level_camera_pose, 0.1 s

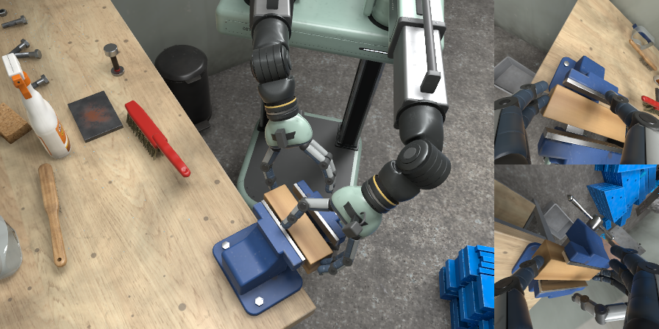R 110 719 453, 27 82 -51, 89 -41 -19, 99, tips 0 -59 146, 12 58 147, -12 58 147. L 113 715 325, -65 74 -20, -66 -41 63, 84, tips 0 52 146, 12 -50 147, -12 -49 147. Camera 1746, 0 82 57, 100 -1 0
R527680363527582449589459481099t500500500i500500500m500500500 L528679331435574480434459563084t500500500i500500500m500500500

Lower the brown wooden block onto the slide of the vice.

R528679363528581448589458483082t500514501 L528679331435573481434458562068m500525498
